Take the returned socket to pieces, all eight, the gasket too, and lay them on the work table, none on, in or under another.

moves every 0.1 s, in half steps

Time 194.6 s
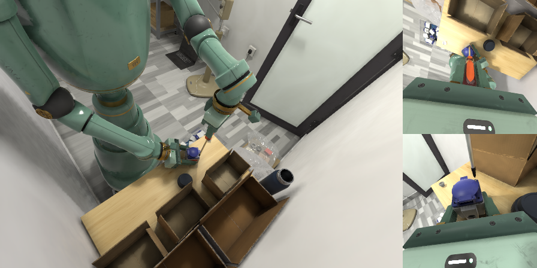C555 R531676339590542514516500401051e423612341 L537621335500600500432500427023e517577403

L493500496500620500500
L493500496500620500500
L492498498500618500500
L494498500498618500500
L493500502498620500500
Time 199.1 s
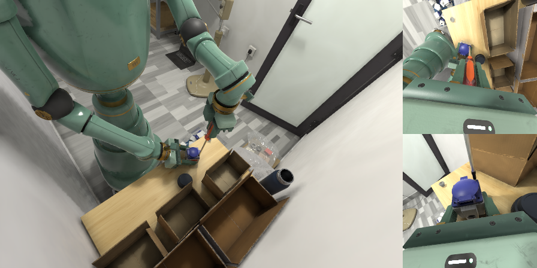C555 R531676339590542515516500401051e423613340 L537622337500600501532501405023e515580403

L501488502498480500500
L500488498498542500500
L499494496500592500500
L500498494500612500500
L500498492500618500500
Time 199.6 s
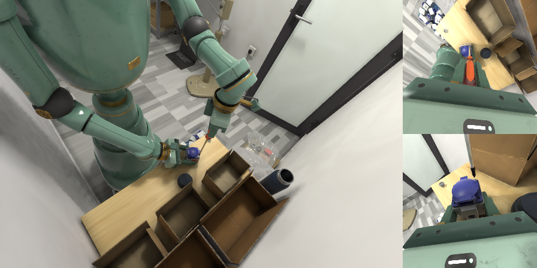C555 R531676340590542514516500401051e423613341 L538620336500600500470500405023e516579403

L496500493498618500500
L494498492498620500500
L493498494500620500500
L493500496500618498500
L492500498498618500500
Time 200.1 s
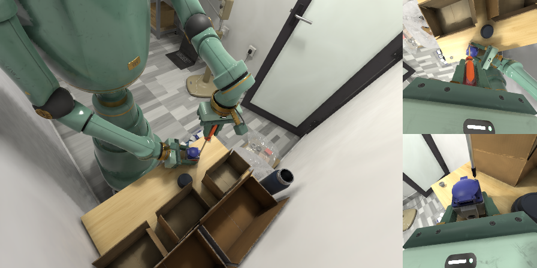C555 R531676339590542514516500401051e423613341 L536620334500600500401500485023e518576403

L492498500498618500500
L493498502500620500500
L493500504500620500500
L493500504500620500500
L492500506498618500500
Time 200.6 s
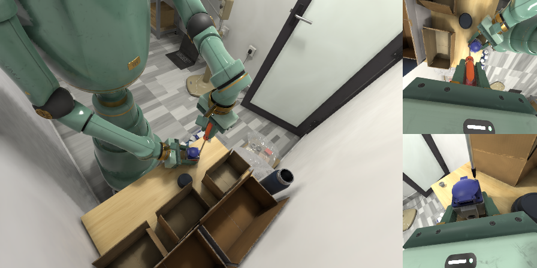C555 R531676339590542514516500401051e423613340 L534620335500600500443500582023e520576404

L496498507499618498500
L498500510500620498500
L500500508500620500500
L500500506500620500500
L502498507500618500500
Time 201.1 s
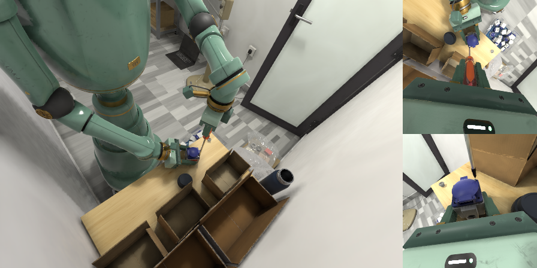C555 R531676339590542514516500401051e423613340 L534621337500600500549500587023e521576407

L504498507500618500500
L506500508498618500500
L505500505498610500500
L503500503500570500500
L502502500500526500500
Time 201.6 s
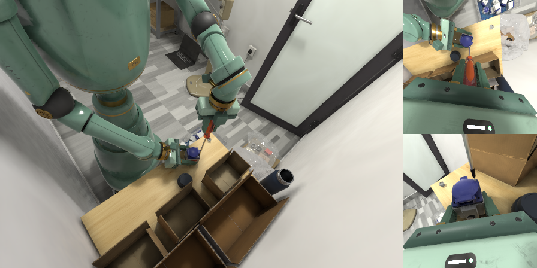C555 R531676339590542514516500401051e423613340 L535621338500600500598500519023e523576408

L500510500
L500516500
L500510500
hold
hold
L496510499500450500500
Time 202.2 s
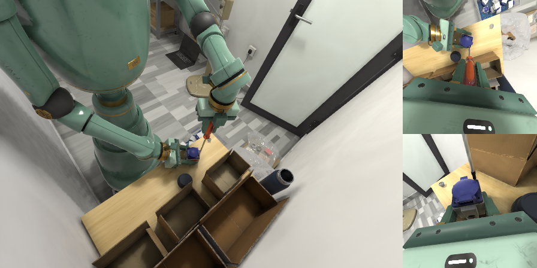C555 R531676339590542514515500401051e423612340 L535622338500600500598500519023e523576408

L494510499500400500500e488514497
L493510496500380500500
L493510494500378500500
L496510493500376500500
L498510493500376500500
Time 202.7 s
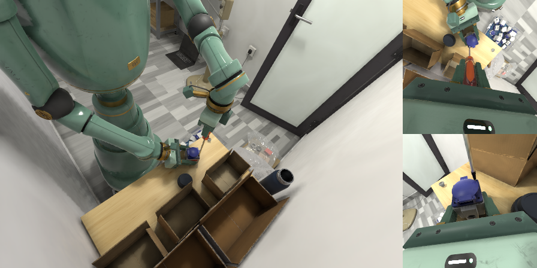C555 R531676339590542514516500401051e423613340 L534622336500600501535499594023e520577406

L500510492498378500500
L502510492498376500500
L504510493498376500500e485508494
L506510493498378500500e485510494
L507510496498378500500
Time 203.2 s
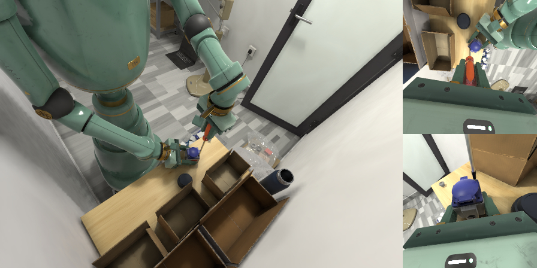C555 R531676339589542515516500401051e423612340 L534622334500600501432499573023e518577403

L509510498498378500500
L509510498498378500500
L510510500500376500500
L510510502498376500500
L507510504499378498500
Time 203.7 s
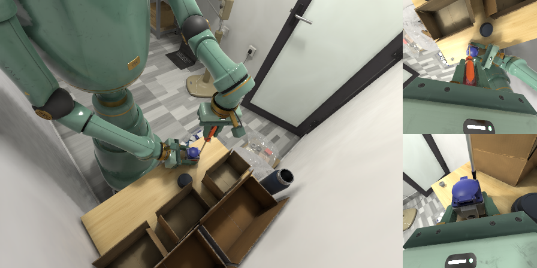C555 R531676339589542515516500401051e423613340 L536622334499600501404499471023e516578402

L507510506500376498500e496510507
L506510508500378500500e501510511
L506510510498378500500
L504510509499376498500e501512513
L500510508500376498500e501510513
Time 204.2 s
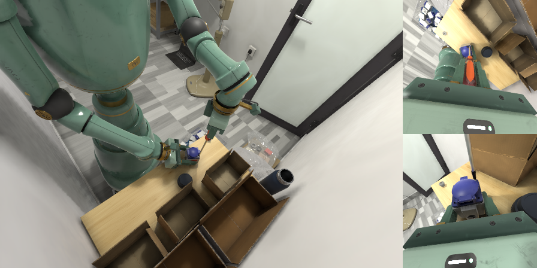C555 R531676339589542515516500401051e423613340 L538622336500600500483500401023e515579403

L500508508500384500500
L500498506498426500500
L500488502498480500500e510498509
L500488498499542498500e523486508
L501494496500592500500
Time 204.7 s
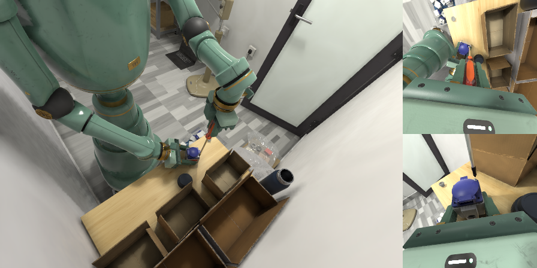C555 R531676339590542514516500401051e423613340 L538620337501600500523500403023e517579404

L500498494500614500500
L498498491500618500500
L496500491500620500500
L496498493500620500500
L493498494498618500500
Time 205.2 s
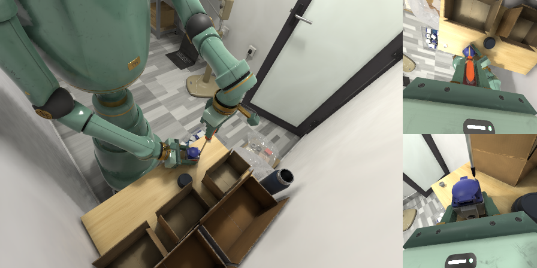C555 R531676339590542514516500401051e423613340 L537620334500600500424500436023e519576403

L493500496498618500500
L492500500500620500500
L490498500500618500500
L491498502498618500500
L491500504498620500500
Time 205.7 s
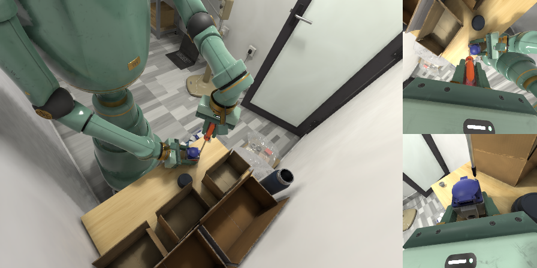C555 R531676339590542514516500401051e423613340 L535620334500600500408500540023e520575404

L493500504500620498500
L494500507500620498500
L496500507500618500500
L498500510500618500500
L498498508498618500500
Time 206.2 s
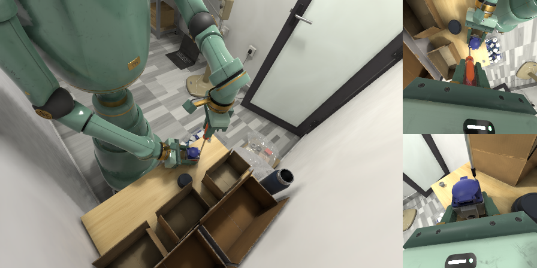C555 R531676339590542514516500401051e423613340 L534620336500600500495500600023e521576406

L500498508500620500500
L502500509500618500500
L504500507500620500500
L507500506498620500500
L507498504498610500500
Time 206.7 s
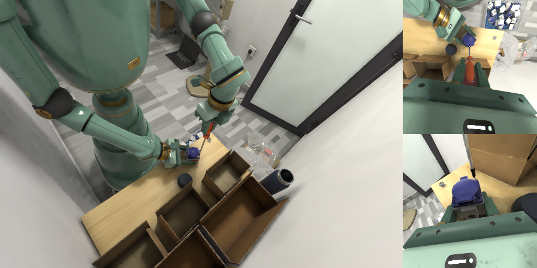C555 R531676339590542514516500401051e423613340 L535620338500600500587500549023e523576408

L503500503500570500500
L501502502500526500500
L500510500
L500516500
hold
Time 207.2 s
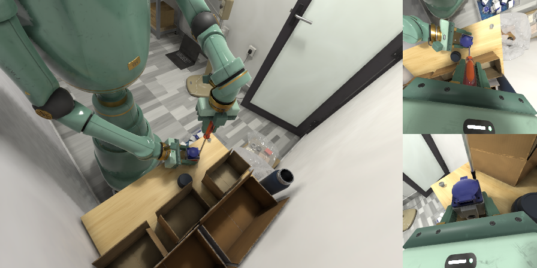C555 R531676339590542514515500401051e423613340 L535622338500600500598500519023e523576408

hold
L496510499500450500500
L494510499500400500500e488512497
L493510496500380500500
L495510495500376500500
